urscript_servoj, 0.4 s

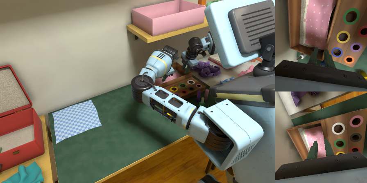R joints 136 16 -102 82 -92 77 -24, 624 -57 116, 30 0 -95, -95 0 -30, 22. L joints 127 27 -88 88 78 -85 -29, 624 119 117, 31 -1 -95, -95 0 -31, 22. Torso joints 323. Base. Camera -156 632 762, 72 -31 -63, -44 -89 -7
servoj([2.3767, 0.2845, -1.7717, 1.4242, -1.6063, 1.3451, -0.4171]) # right
rq_move(203) # right
servoj([2.2180, 0.4685, -1.5365, 1.5385, 1.3672, -1.4844, -0.4997]) # left
rq_move(204) # left
set_torso([0.323])
set_base([0.000, 0.000, 0.0000])

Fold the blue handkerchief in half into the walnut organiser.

servoj([2.4362, 0.3539, -1.7513, 1.6544, -1.6047, 1.3866, -0.2627]) # right
rq_move(154) # right
servoj([2.2588, 0.5421, -1.5195, 1.7570, 1.3986, -1.5433, -0.3607]) # left
rq_move(155) # left
set_torso([0.324])
